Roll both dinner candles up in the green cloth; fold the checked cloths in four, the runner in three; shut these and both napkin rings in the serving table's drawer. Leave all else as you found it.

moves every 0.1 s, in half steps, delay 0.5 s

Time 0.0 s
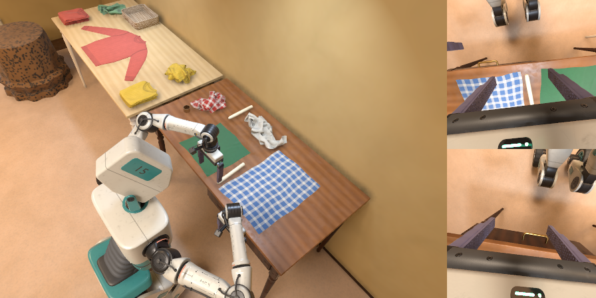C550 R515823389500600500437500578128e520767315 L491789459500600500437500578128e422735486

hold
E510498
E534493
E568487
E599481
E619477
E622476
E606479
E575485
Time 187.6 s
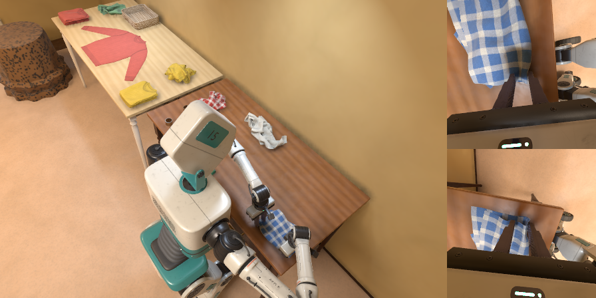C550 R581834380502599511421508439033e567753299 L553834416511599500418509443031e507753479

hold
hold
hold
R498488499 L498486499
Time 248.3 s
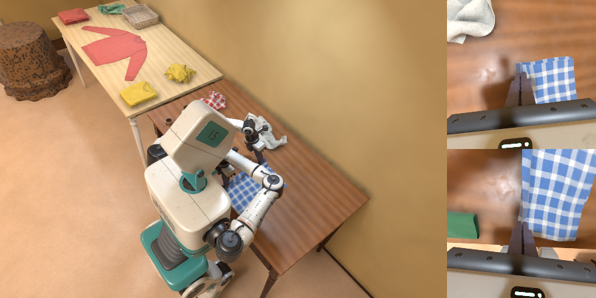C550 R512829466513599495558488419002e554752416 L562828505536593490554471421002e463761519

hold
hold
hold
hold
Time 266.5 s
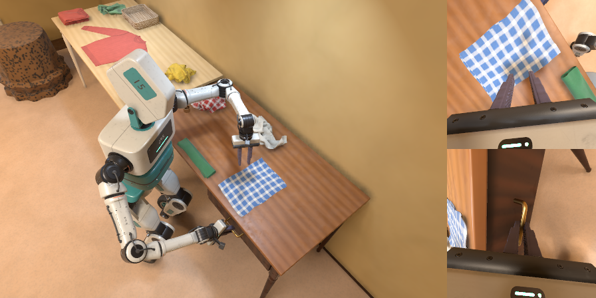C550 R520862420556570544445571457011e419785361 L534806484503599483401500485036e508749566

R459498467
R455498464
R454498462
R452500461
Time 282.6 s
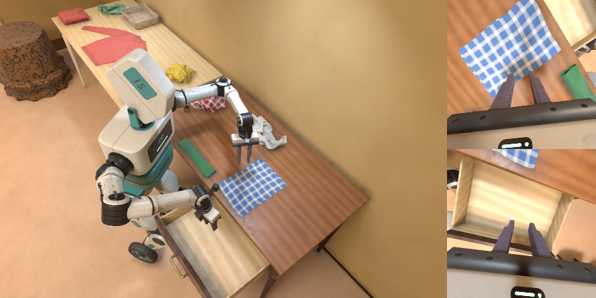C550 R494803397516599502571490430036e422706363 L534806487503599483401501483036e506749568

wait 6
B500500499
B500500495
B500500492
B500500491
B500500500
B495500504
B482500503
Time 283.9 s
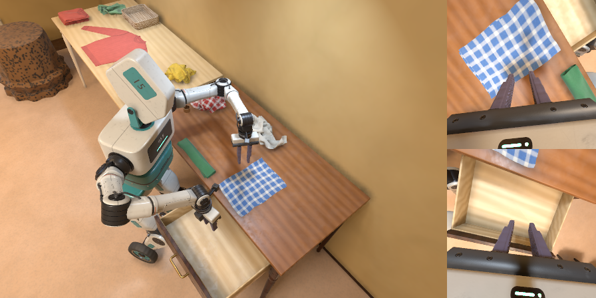C550 R494803397516599502571490430036e422706363 L534806487503599483401501483036e506749568

B468500500
B462500500
B467500500
B482500500
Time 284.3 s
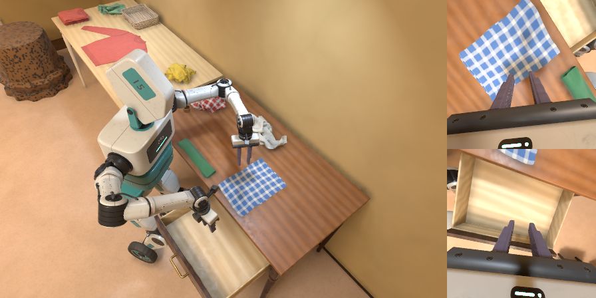C550 R493803395516599502570490429036e420706363 L534806485503599483401501485036e507749566

B496500504
B502500513
B502500525
R499498503 B501500538
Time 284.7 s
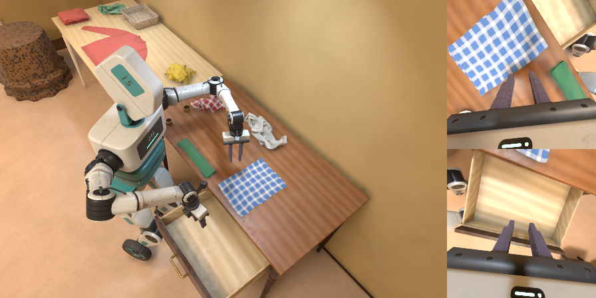C550 R480803401516599502570490429036e410707367 L521805490503599483401501484036e496749571

L499500503 B500500549
R503500501 B499500558
L501500502 B499500565
R500500502 L498498502 B500500571
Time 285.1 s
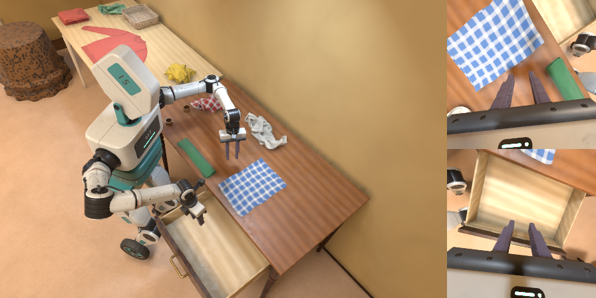C550 R480803404516599503572490431036e407706369 L519806494504599483402501482036e491749574

B500500575
B500500576
L500500500 B500500576
B500500573
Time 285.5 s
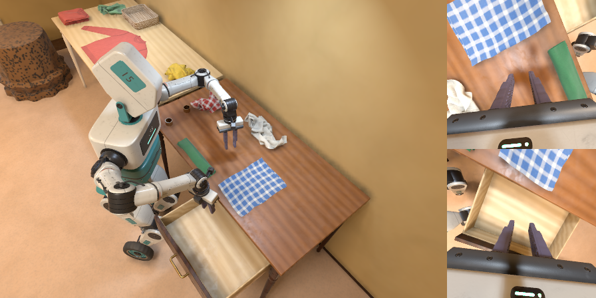C550 R493803419515599505582490443036e424706373 L516806515506599484406501467036e478749588

B500500569
B500500562
B500500554
B500500544
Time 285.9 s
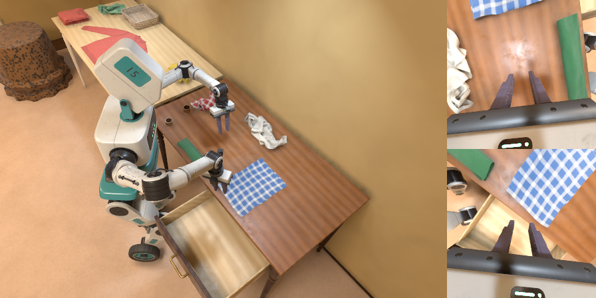C550 R506803445514599508592490463036e449706385 L507805544510599486416501446036e453749606

L501500498 B500500533
R499500498 B500500521
B501500509
R501500498 L503500499 B508500502
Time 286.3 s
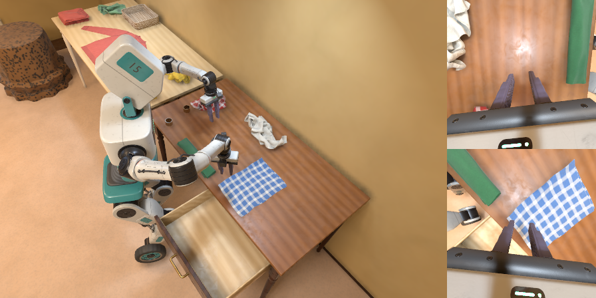C550 R512803470512599511598490482036e470706400 L494806567512598488428501430036e427749617

L503500499 B522500499
B534500499
B536500500
B526500501
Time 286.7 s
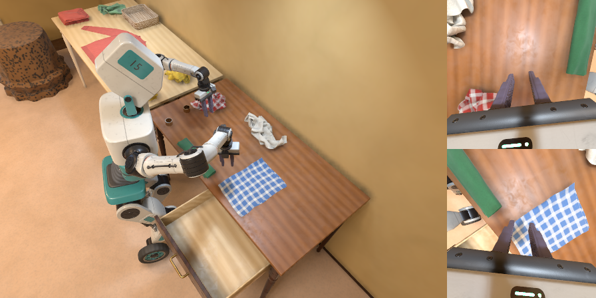C550 R513803481511599512599490491036e479706409 L486806576513598489435501424036e413749620

hold
hold
hold
hold
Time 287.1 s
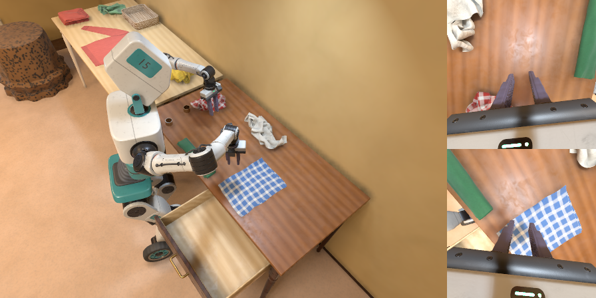C550 R523803484511599512599490491036e487706412 L497806579513599489435501424036e421749623

hold
hold
hold
R501500498
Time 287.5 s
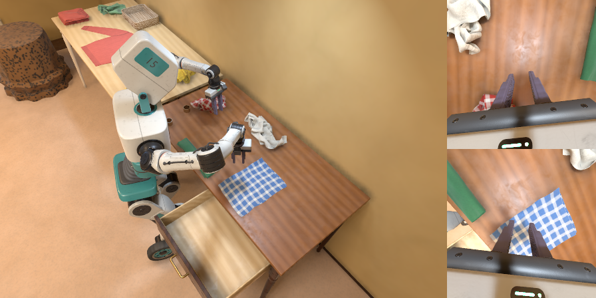C550 R527803485511599512599490491036e493707414 L500805580513599489435501424036e428749625

R504498495
R506494487499502497500
R509490480499504497500
R512488472497506497500
R516484465497508497500e484486486
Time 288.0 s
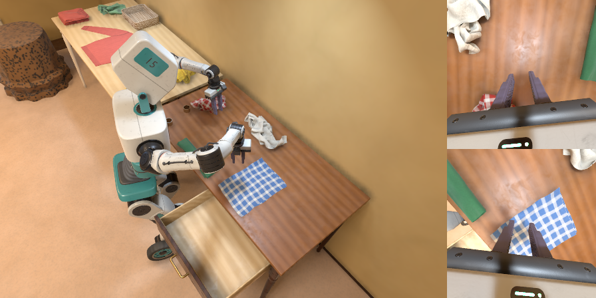C550 R527803485511599512599490491036e493706414 L500805580513599489435501424036e427749625

R519482458497508495500e477484482
R519478451497510495500e475486475
R517476444496512494500e472488471
R517472438496512494500e469488468
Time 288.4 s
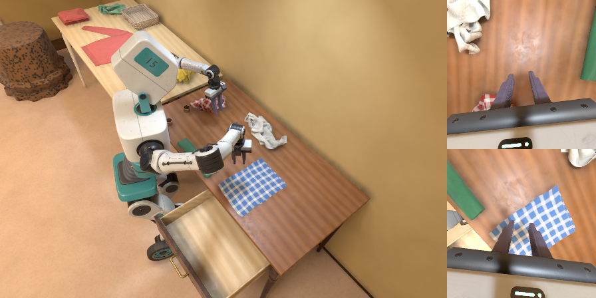C550 R529801482512599511599489489036e491706411 L500806580513599489435501424036e427749625

R514472435497514495500e465490465
R513472431497514497500e462490464
R510472427497516497500e458494462
R504472427499516497500e455498457
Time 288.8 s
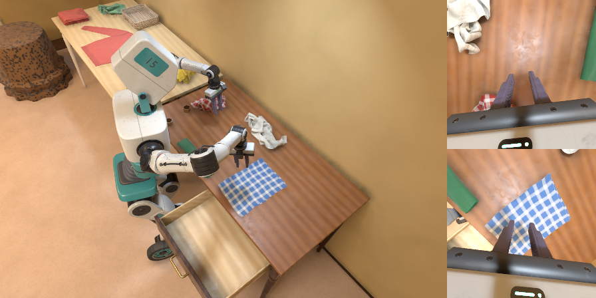C550 R532798474516598509598486484036e487703407 L500806580513599489435500424036e427749625

R497474427501516498500e454502455
R493480428503516499500e452506454
R487484432504516499500e452514454
R483488437504514501500e452520454
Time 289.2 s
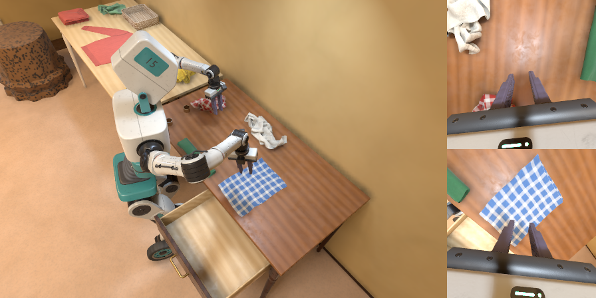C550 R535792460520598505595482475036e480701399 L500806580513599489435501424036e427749625

R479494444506514502500e455526457
R476500452509512503500e457532458
R473504461511508506500
R469510473511506506500
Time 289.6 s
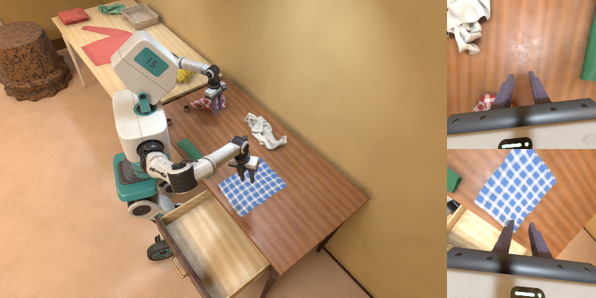C550 R535786442523597504590481461036e466703386 L500805580513599489435500424036e427749625

R467514485513504506500e471548467
R468516495514500509500e479558468
R468518506514498509500e486560472
R469520517514494509500e494556479
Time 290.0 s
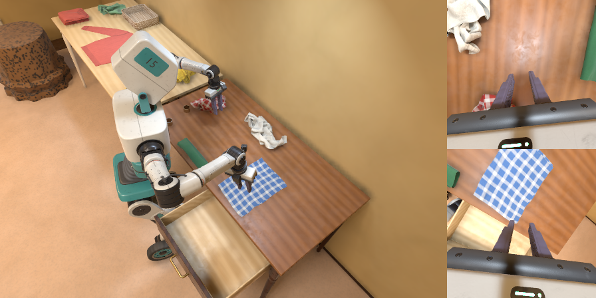C550 R531785432522597508587484453036e459709379 L500806580513599489435500424036e427749625

R469518528515490507500e501560484
R471518537513486506500e507562485
R471516543513482506500e517560493
R471512547511480506500e522556497
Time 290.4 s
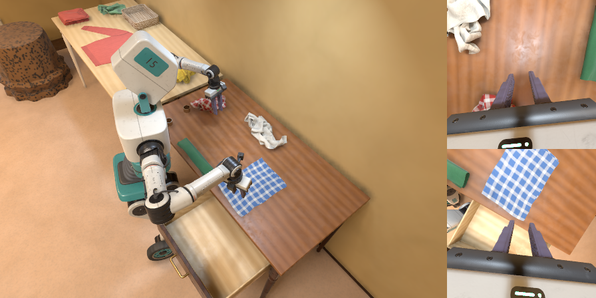C550 R524787428517597517586494450036e452720371 L500806580513599489435500424036e427749625

R472508552509478505500e529550501
R474504552507476504500e540542507
R472502552505474504500e540534512
R473500550502472501500e542528514
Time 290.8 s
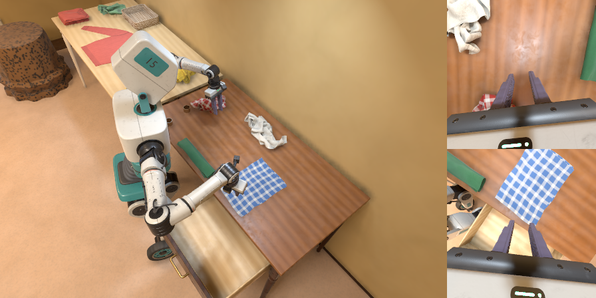C550 R517791434511595529590503456036e452732367 L500805580513599489435501424036e427749625

R473498548500472500500e543524517
R477494543498472499500
R476494538496472499500
R478494533493472496500
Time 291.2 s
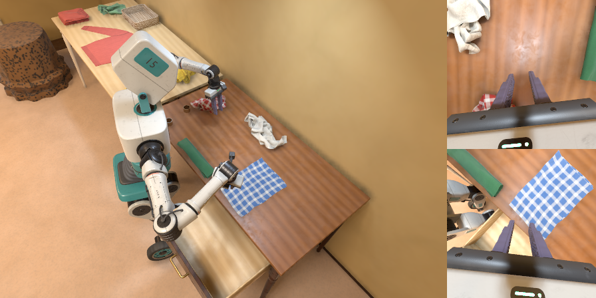C550 R511793445502593536595509472036e458743367 L500805580513599489435501424036e427749625

R480492527491474495500
R480492521491474495500e538490524
R484492516489476494500
R486490510488478492500
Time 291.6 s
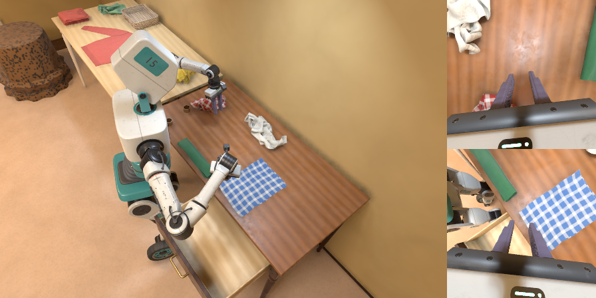C550 R505793455494593536599510492036e468749371 L500805580513599489435501424036e427749625

R489492507487480494500
R492492504487482494500e506418506 Le502500501
R494494500485482493500e501406503
R493492496486484491500e500422506
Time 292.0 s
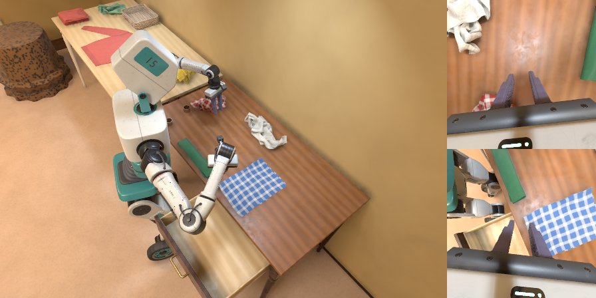C550 R501792461490595528599506512036e478753378 L500806580513599489435501424036e427749625

R494492492486486491500e504448512
R498492493487488494500e509470511
R500494494489490494500e510480514
R500494494491492495500
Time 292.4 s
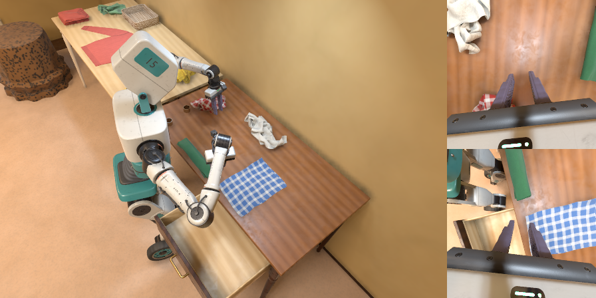C550 R498789463492598517596503528036e484743383 L501805580513599489435501424036e427749625

R500494494493494496500e504486508
R499496496494496498500
R501498498494498498500
R501498498496498499500e501488504
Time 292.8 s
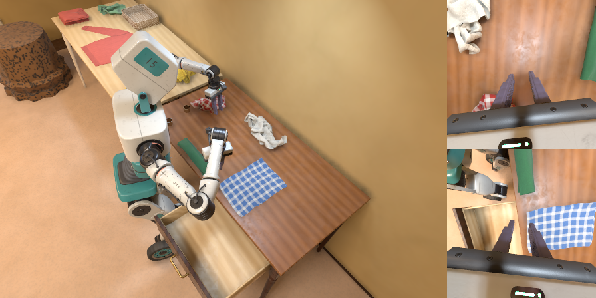C550 R497788462496600508593501537036e485736384 L500805580513599489435501424036e427749625

hold
hold
hold
R497502508500500500508
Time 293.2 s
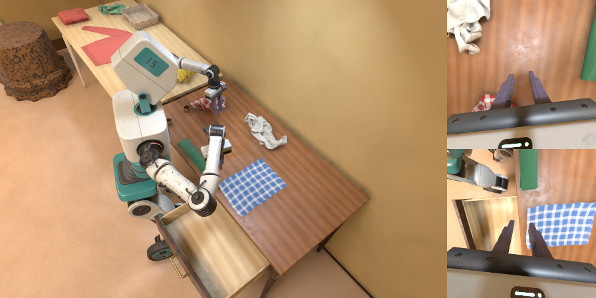C550 R497787460499600501591500541036e487733387 L500805580513599489435501424036e427749625

R485506539500496500500
R469512574500492500517
R462518586500492500500
R465520585500492500525
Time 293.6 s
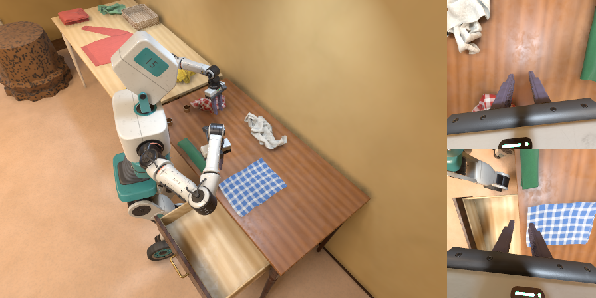C550 R497787460500600500591500542036e486732387 L500806580513599489435501424036e427750625

R467522579502492501500e540480581
R468526576502492501508
R469528572503492499500
R471532568503494499508
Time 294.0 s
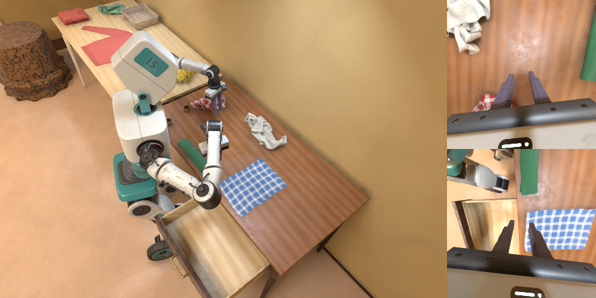C550 R494788468500600500590500545036e492729394 L500805580513599489435501424036e427750625

R473534561502494501500
R474534557502494501507
R476536553502494501500
R478538547502494501508e507506559
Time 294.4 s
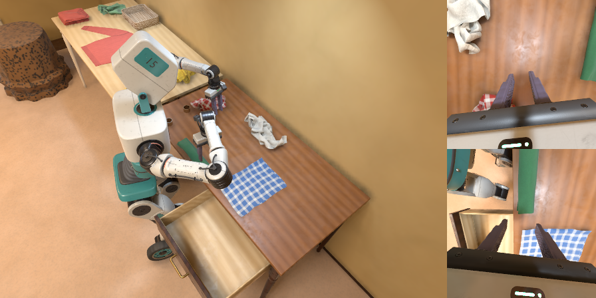C550 R487793486500600499587501550068e502725413 L500806580513599489435501424036e427750625

R478540541502494501500e505510554
R479538537501494498508
R481540532500494500500
R482544528502496501500
